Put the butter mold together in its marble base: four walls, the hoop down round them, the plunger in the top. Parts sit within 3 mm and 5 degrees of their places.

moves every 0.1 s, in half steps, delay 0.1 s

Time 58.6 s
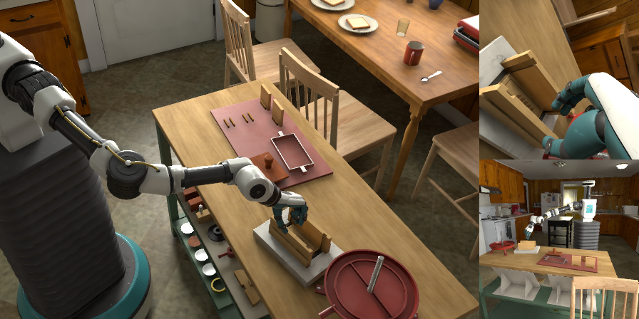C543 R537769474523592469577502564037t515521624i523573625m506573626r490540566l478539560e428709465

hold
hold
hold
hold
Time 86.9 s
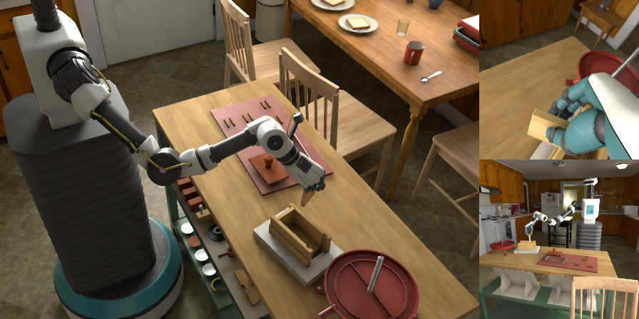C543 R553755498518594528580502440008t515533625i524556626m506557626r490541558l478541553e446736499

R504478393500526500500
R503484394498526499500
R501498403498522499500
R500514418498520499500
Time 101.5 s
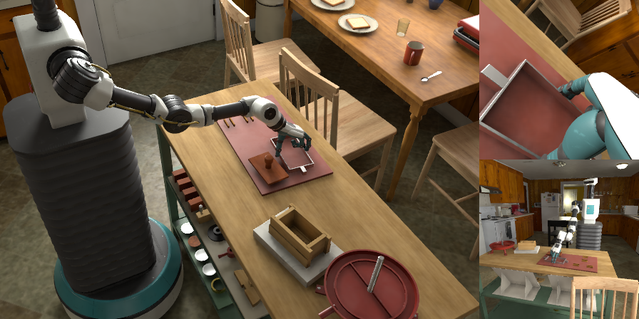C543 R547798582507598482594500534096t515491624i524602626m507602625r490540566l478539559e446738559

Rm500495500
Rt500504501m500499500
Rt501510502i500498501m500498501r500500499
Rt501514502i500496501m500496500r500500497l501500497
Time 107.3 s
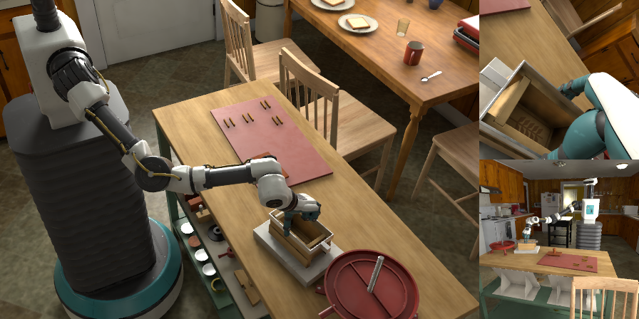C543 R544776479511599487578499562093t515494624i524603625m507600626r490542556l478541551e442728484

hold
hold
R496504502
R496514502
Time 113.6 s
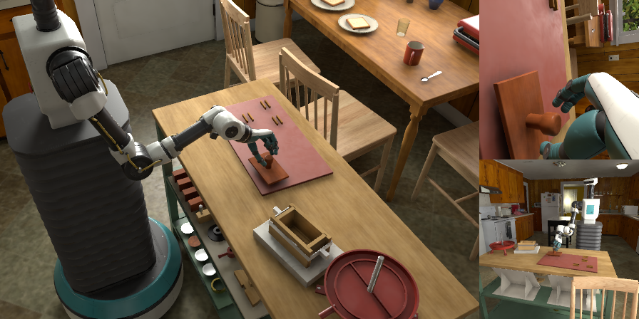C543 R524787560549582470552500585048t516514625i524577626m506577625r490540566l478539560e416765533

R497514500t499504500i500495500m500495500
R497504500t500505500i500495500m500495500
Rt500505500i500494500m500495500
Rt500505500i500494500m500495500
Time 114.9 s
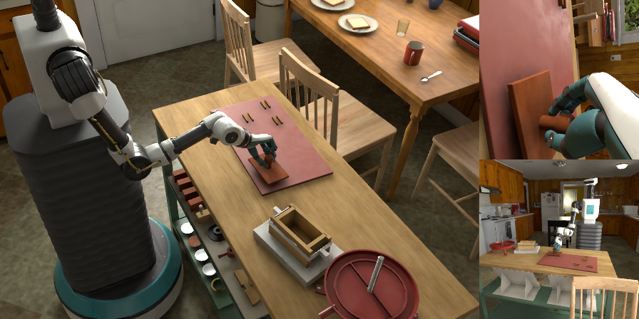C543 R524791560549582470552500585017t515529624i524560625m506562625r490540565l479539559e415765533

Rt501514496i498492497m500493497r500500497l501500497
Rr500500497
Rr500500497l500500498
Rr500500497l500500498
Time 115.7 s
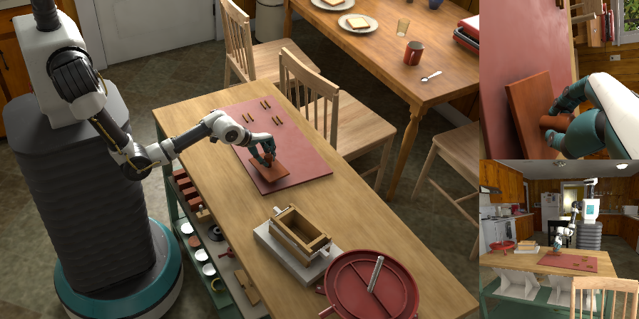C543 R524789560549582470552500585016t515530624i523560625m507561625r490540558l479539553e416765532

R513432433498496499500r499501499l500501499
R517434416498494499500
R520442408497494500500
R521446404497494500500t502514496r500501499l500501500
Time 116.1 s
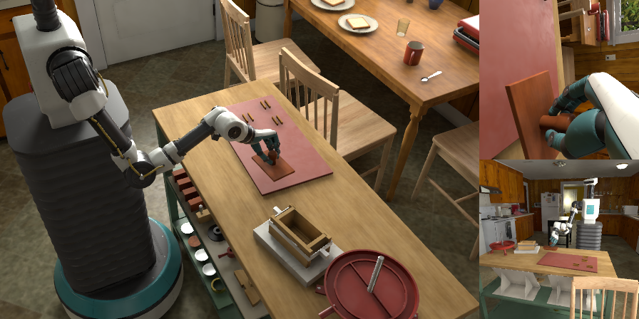C543 R527776548550581471550500586016t515530624i524560625m506561625r490541557l478541551e421762518

R521450404497494500500
R521454401498492499500
R519460400498492499500
R521464398499494502500
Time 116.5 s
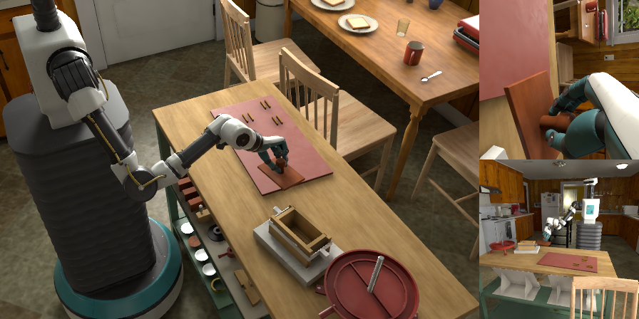C543 R532767528552581472546502589015t515530624i524560625m506561625r490542556l478542551e427750493

R523470395499494502500
R523476395498494499500
R523482392498494499500
R522486394498494499500
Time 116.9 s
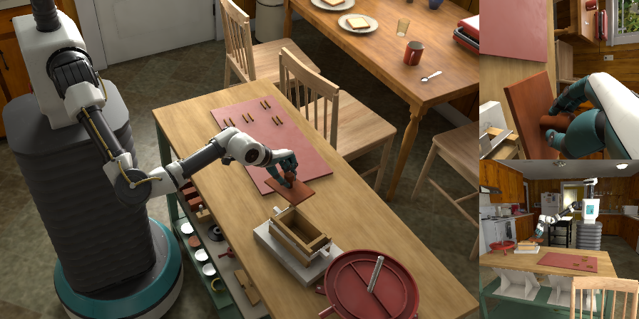C543 R537762507553581473542503591015t515530624i524560625m506561625r490542556l478542551e428730473

R522492400498494499500
R520500408498494499500
R514510429500496497500
R508520455
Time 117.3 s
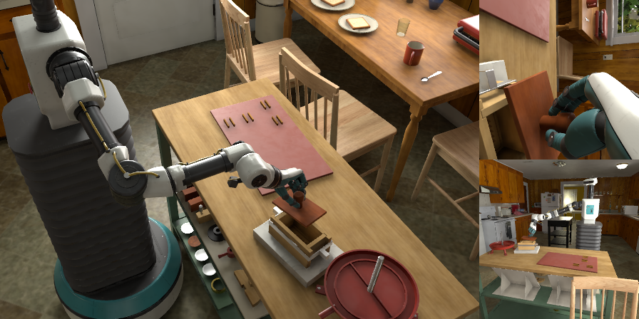C543 R542761486554580475538503592015t515530624i524560625m506561625r490542556l478542551e429717466

R501522480498500499500
hold
hold
hold
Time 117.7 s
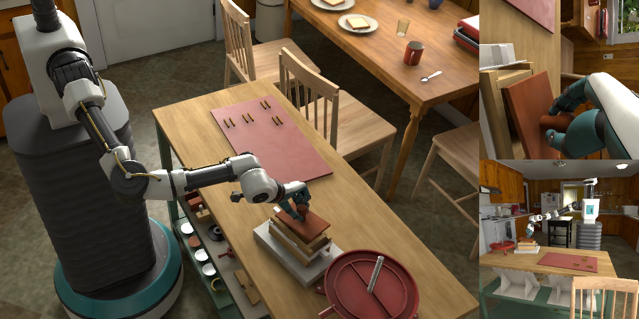C543 R544765480555580475537503593015t515530624i524560625m506561625r490542556l478542551e430718466

hold
R498498499505504507500
R500500497510508513500
R500504500510506510500
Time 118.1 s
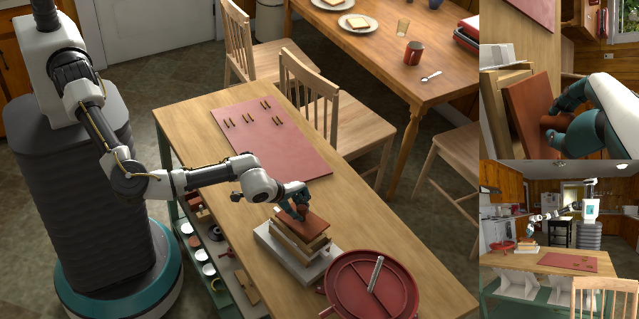C543 R543765480554581475538503592015t515530624i524560625m506561625r490542556l478542551e430719467

R499506502t503513496i499491497r500501499
R496510502
R496508502500500500500
R496506502
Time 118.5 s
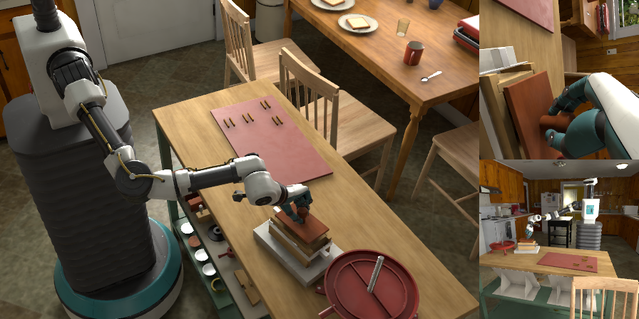C543 R544768479549584478540500591015t515530624i524560625m506561625r490543556l478542551e432721470

R496500505
R493498505498500499500
R493496505
R495496503
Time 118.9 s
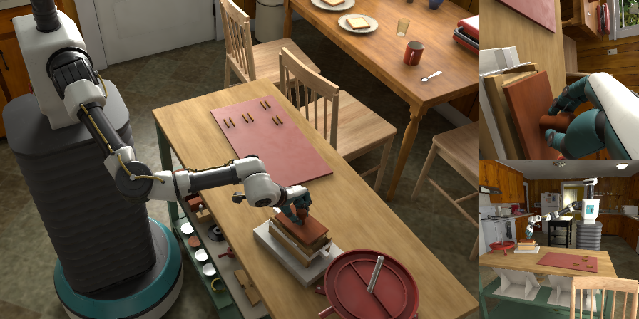C543 R543769480549584478540501591015t515530624i524560625m506560625r490543556l478542551e432722470

R495498503
R496502502503500503500
R500504500505500504500
R501504498506500505500
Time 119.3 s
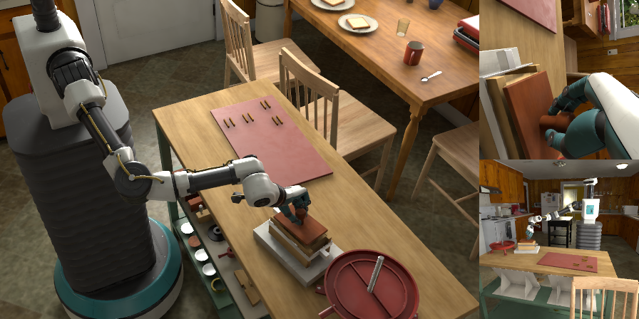C543 R543770480549584478540500591015t515530624i524560625m506560625r490543556l478542551e432722470

R501504498506500505500
R498502499
R497502500
R496500502
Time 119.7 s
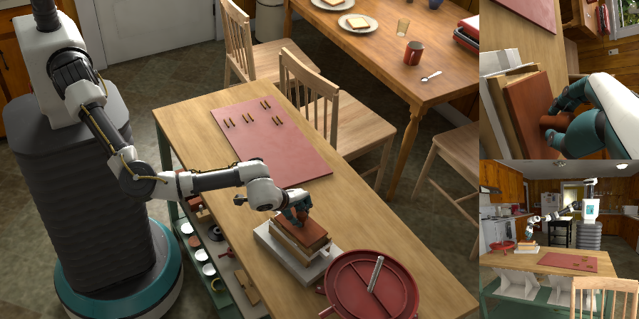C543 R544772479546587481540498592015t515530624i524560625m506560625r490543556l478542551e434723472

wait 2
Rt501507499i499495499m500497499
Rt501500500i500500501m500499500
Rt500498500i500502500m500502500
R497496500t500496500i500504500m500504500
Rt500490500i500513499m500513500r500499502l500499501
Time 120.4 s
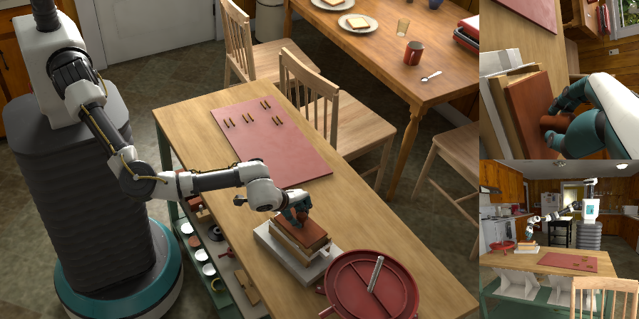C543 R544772479546587481540498591019t515528624i524562626m506562626r490543556l478542551e434724473

Rt500479500i500524499m500523500r500497503l500500503
Rt500470500i500531499m500531499r500498506l500499503
R497492503t500473499i499530499m500532499r500499504l501497504
R497478503t500481498l501498505
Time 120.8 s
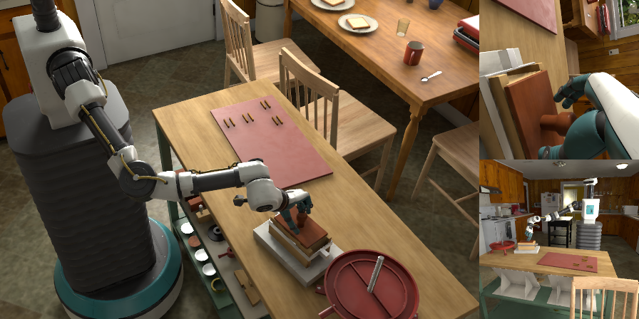C543 R544772479546587481540498591075t515502625i524592626m506591626r490540561l478541554e434724473

R497460503i499508499r500500502
R496440502m500502500r500500502
R493426502r500500502l500500502
R486422504r500500502
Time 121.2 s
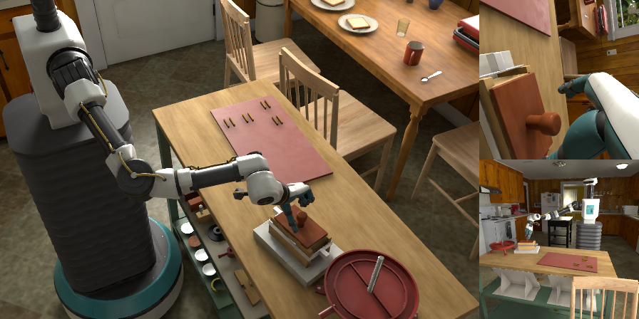C543 R544764480547586481540498591096t515488623i523605625m506606625r490540563l479539559e434720470

R479426506r500500502
R475440508r500500502
R475458508
R484478507
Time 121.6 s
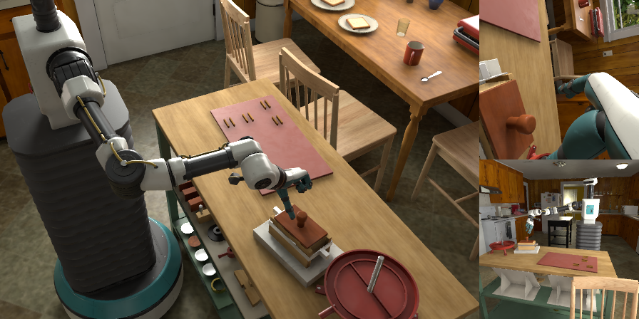C543 R540751480547586481540498591096t515488623i523604625m506606625r490540566l478539560e431706462

R492490504
hold
hold
hold
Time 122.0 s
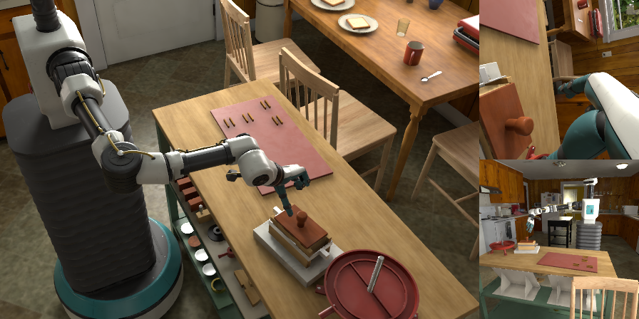C543 R539749481547586481540498591096t515488623i523604625m506606625r490540566l478539560e429698460

hold
hold
R493496502
hold
hold
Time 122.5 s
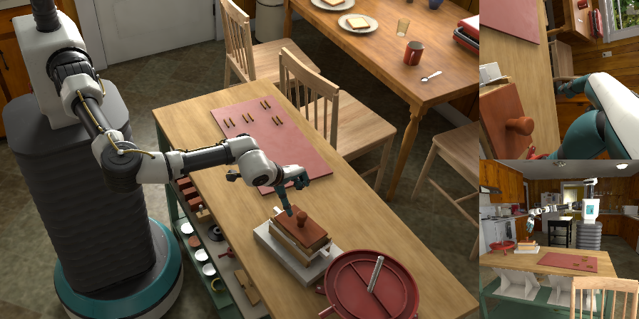C543 R539749481546587481540498592096t515488623i523604625m506606625r490540566l478539560e429697460

hold
hold
hold
hold
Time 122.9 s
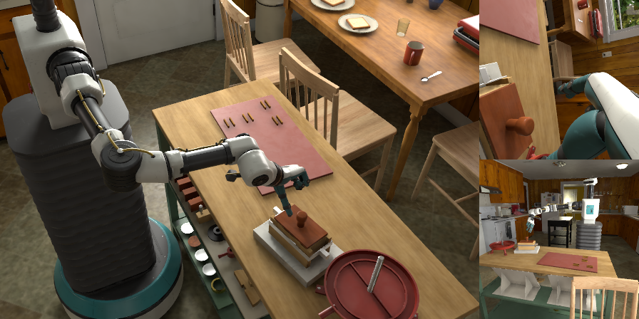C543 R539749481547587481540498592096t515488623i523604625m506606625r490540566l478539560e429696459

hold
hold
hold
hold
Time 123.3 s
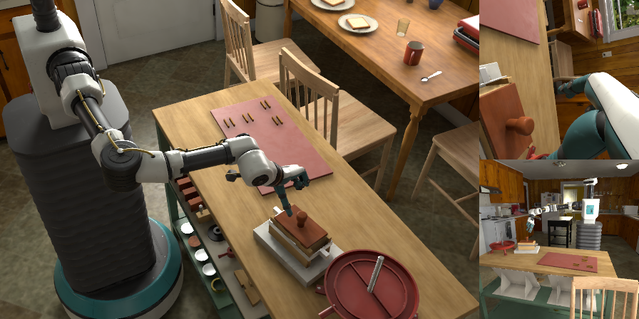C543 R539749481546587481540498592096t515488623i523604625m506606625r490540566l478539560e429696459

done
